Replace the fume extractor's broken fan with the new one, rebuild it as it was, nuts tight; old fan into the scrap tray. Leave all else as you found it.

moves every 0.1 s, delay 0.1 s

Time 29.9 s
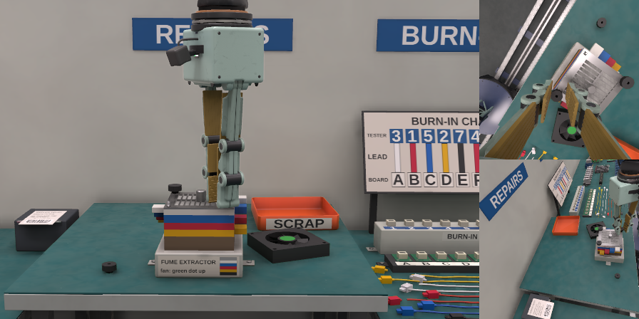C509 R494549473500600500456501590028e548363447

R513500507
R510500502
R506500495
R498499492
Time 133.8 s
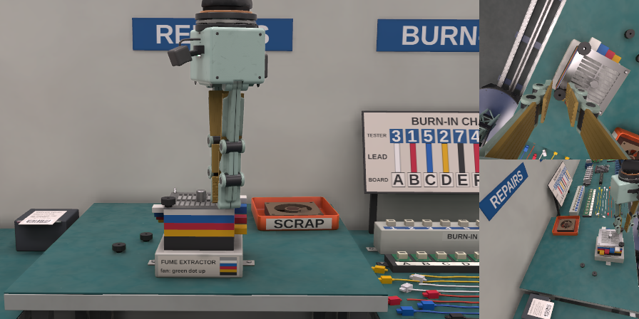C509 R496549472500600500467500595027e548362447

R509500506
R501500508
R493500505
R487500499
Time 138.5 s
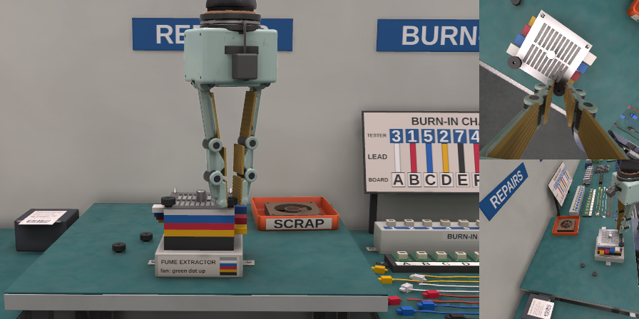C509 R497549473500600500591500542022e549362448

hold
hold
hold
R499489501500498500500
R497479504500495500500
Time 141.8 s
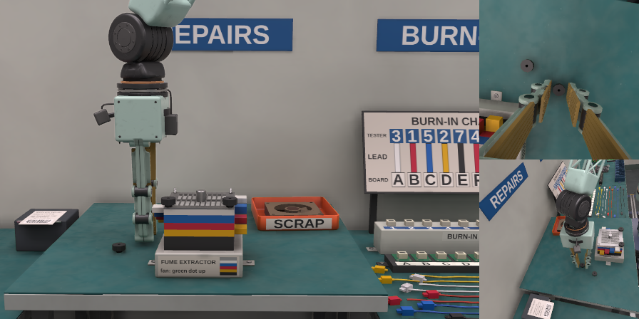C509 R457576516500600500500500600032e525405474

hold
hold
R500500501500500500487
hold
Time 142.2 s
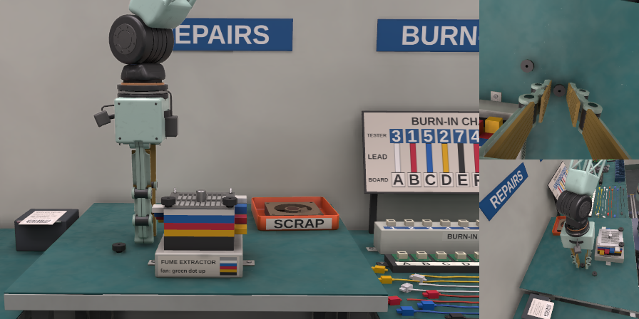C509 R457577515500600500500500600032e525405474

R500500500
hold
R500498500
R500491500500499500500
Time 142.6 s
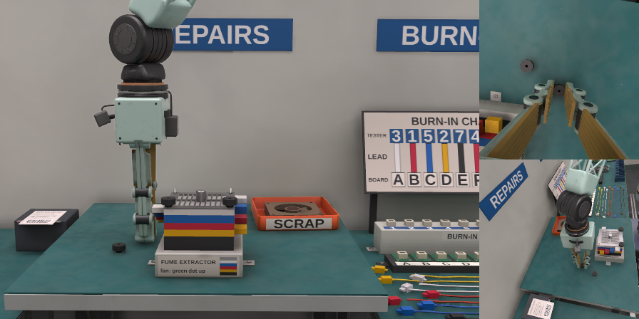C509 R457577516500600500500500600021e525405474

R500481500500496500500
R500468500500491500500
R500459500500486500500
R500454500500483500500
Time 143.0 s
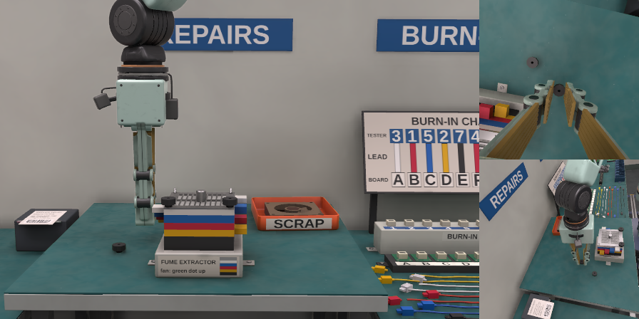C509 R457567516500600500491500600021e528400472

R501454499500482499500
R507456496499482499500
R516461492499483499500
R529474487500483499500
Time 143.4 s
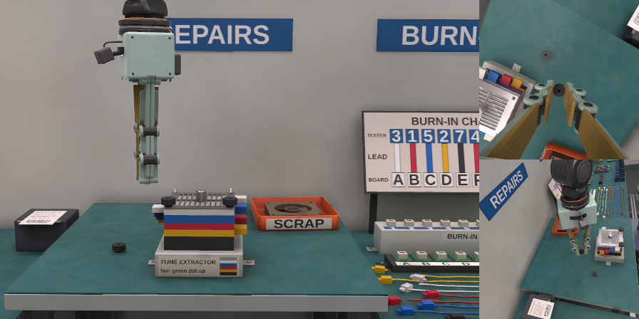C509 R459547514499600500464499593021e535387468

R537488482500482499500
R541496481499482499500
R542499481499483499500
R543500480499483498500
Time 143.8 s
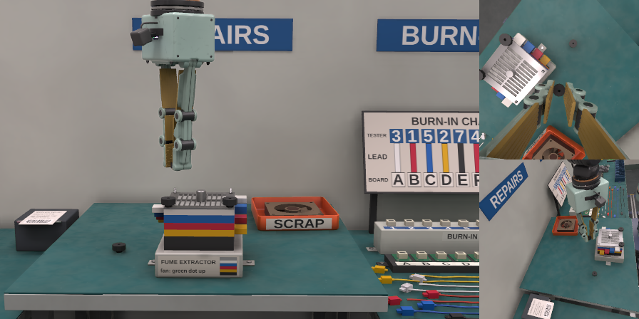C509 R475542507498600501441498581021e545373463

R542501480499483498500
R539503481499483498500
R535506484499485498500
R522511490499490498500
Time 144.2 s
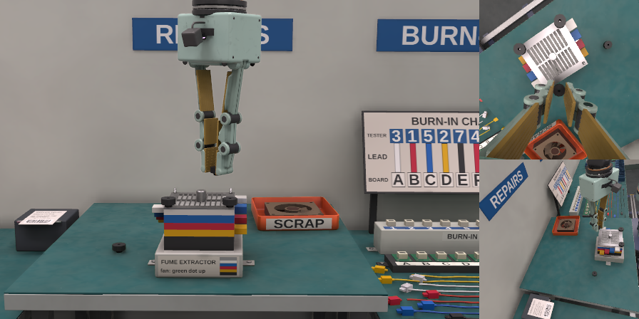C509 R493543499498600501422498563021e553364460

R509512496499495498500
R501509499
hold
hold
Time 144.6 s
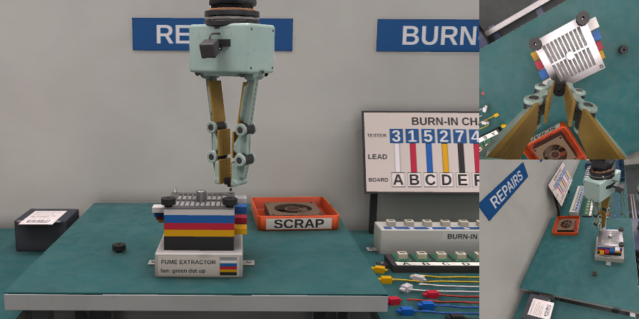C509 R497546497500600500418500557021e553364460

R500500500500500500500
hold
hold
R499501501
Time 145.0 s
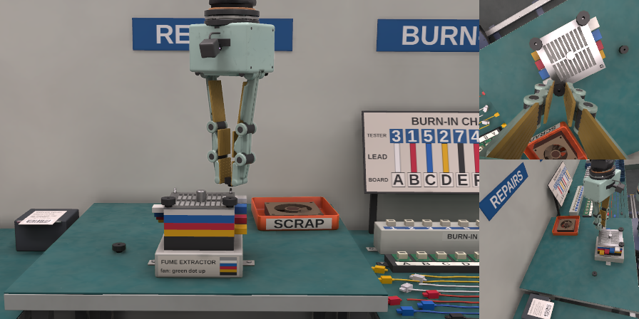C509 R497546497500600500418500557021e553364460

R499503501
R499504500
R500504500
R500505500
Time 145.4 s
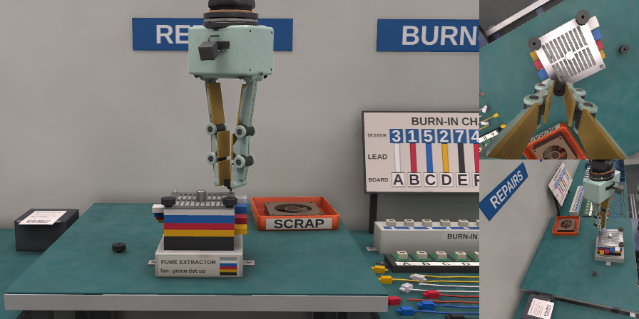C509 R496547497500600500418500557021e552365461

R500507500
R500507500
hold
R500503500
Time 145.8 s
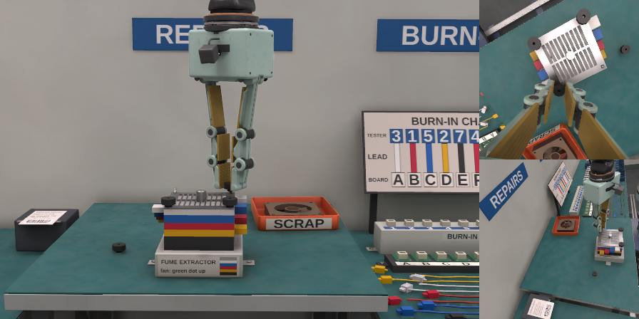C509 R497549497500600500418500557021e552366461

hold
R499501500500503500500
R499501501500517500500
R500501501500533500500
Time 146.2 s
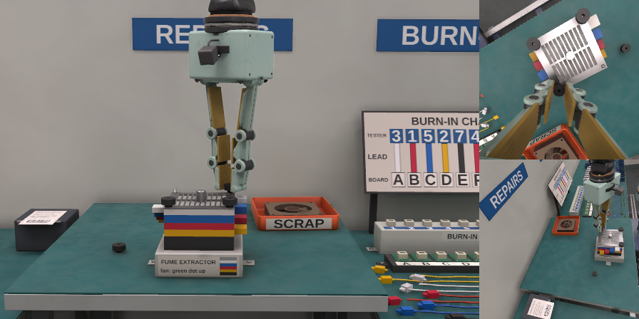C509 R497549497500600500421500561021e551366461

R500501501500541500500
R499501500500540500506
R499501500500525500500
R500501500500509500500
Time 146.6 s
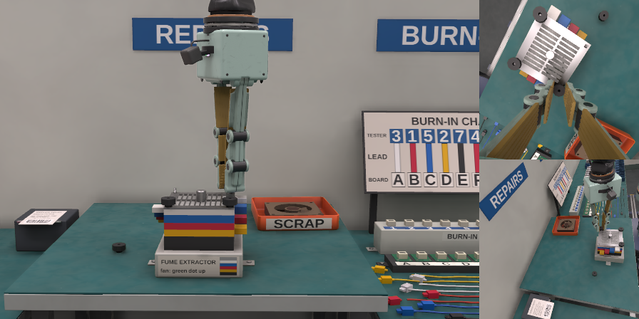C509 R497549497500600500464500593021e551366461

R500501501
R499500500
R494498498
R489498495
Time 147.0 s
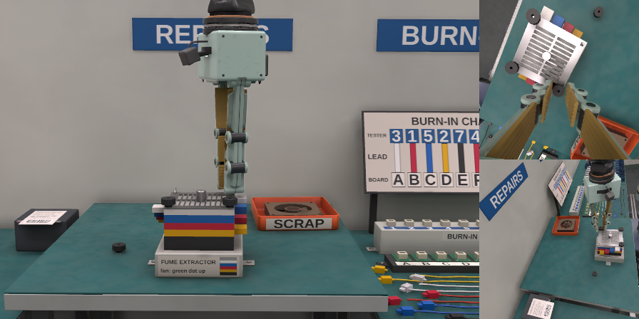C509 R496549497500600500467500595027e551366462

R492499494
R500500495
R508500499
R513500502
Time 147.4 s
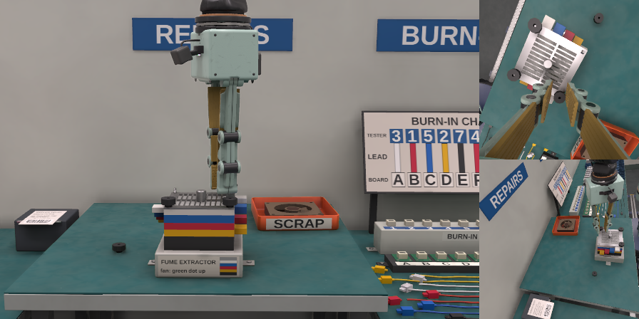C509 R494549495500600500467500594028e550367460

R517500503
R516500504
R510499506
R501499508
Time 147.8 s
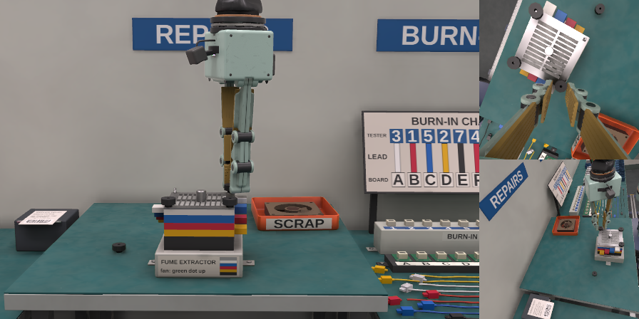C509 R500549497499600500467499594027e553365461

R492500505
R488501499
R483501497
R484501496
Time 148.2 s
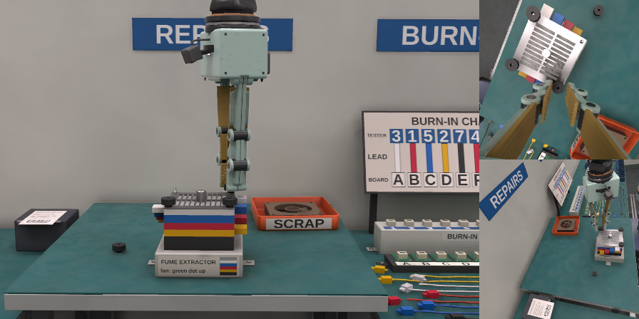C509 R497549498501600499467501594028e552366462

R490501494
R499501493
R508501496
R513500502
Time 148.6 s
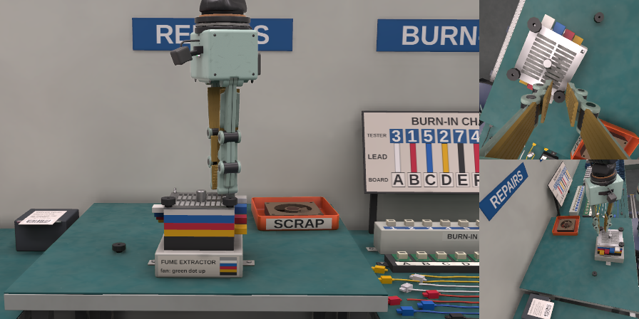C509 R494549495500600500467500594027e550367460

R516500504
R516500504
R509499506
R501499508
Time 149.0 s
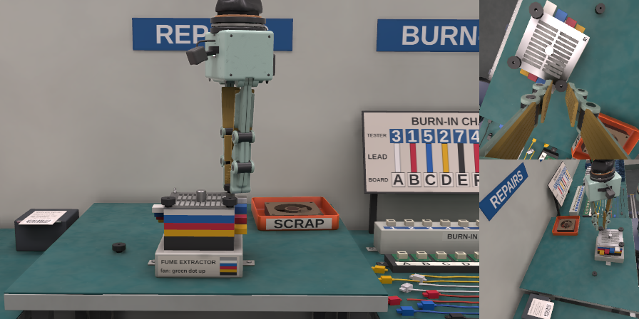C509 R500549497499600500467500594027e553365462

R492500504
R487501499
R484501497
R484501497
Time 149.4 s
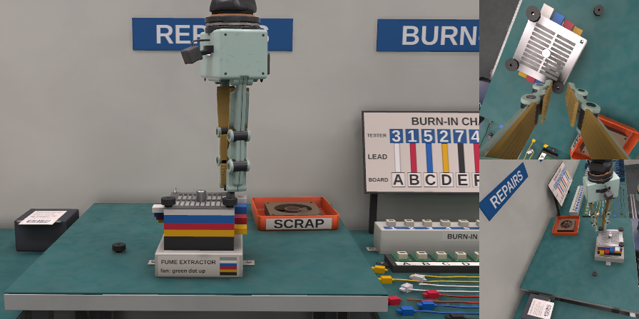C509 R496549498500600499467501594028e552366462

R491501494
R499501493
R507500496
R513499501
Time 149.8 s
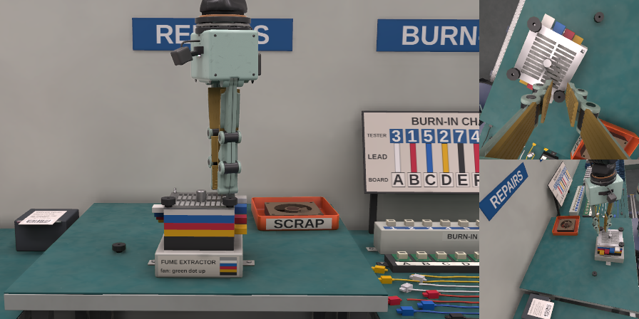C509 R494549495500600500467500594027e550367460

R517499503
R515500504
R509499506
R501499508
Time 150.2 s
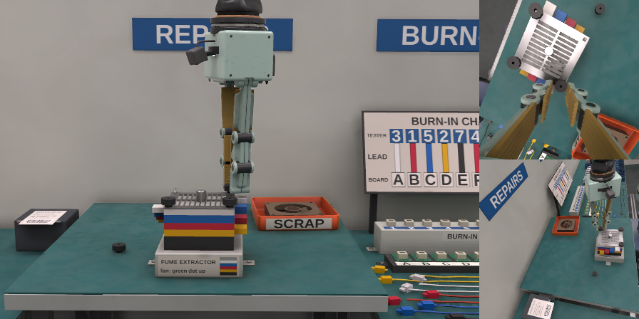C509 R500549497499600500467500594027e553365462

R492500505
R487501498
R483501497
R485501497
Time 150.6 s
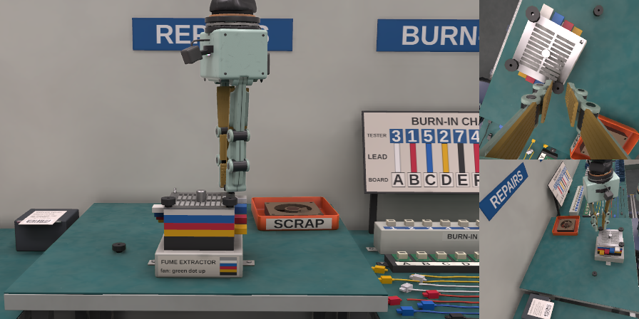C509 R497549497501600499467501594028e552366462

R489501499
hold
hold
hold
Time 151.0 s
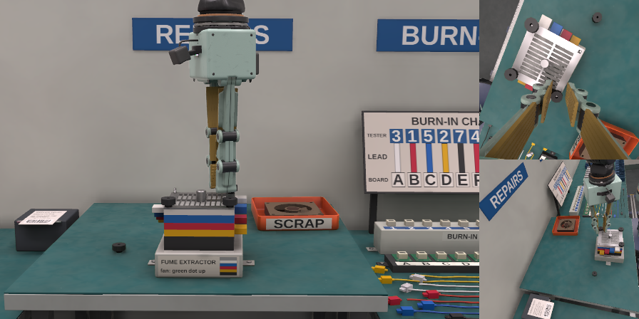C509 R493549496501600499467501594028e549368461

R501501498
R504501494
R509501496
R513500501
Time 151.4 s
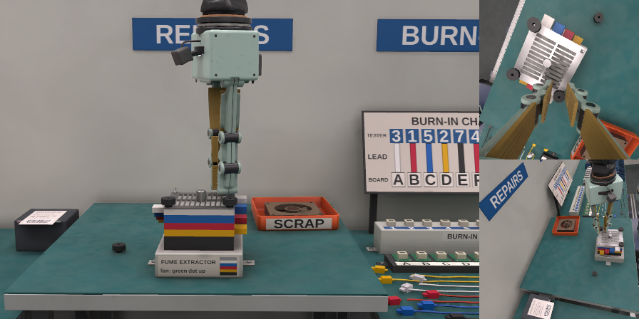C509 R494549495500600500467500594028e550367460

R517500503
R515500504
R509500506
R501500508
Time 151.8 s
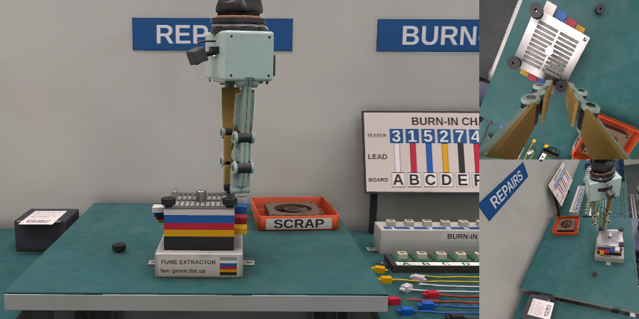C509 R500549497499600500467499594027e553365462

R492500505
R487500499
R482501497
R482501496
